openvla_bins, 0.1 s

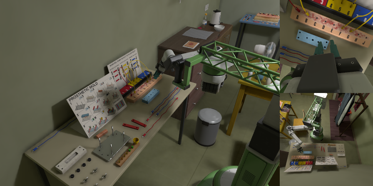R 129 -139 1824, -45 68 58, 6 -63 77, 26. Base. Camera 1086, -1 -82 -57

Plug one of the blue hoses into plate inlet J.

142 127 136 129 122 103 72 128 128 128
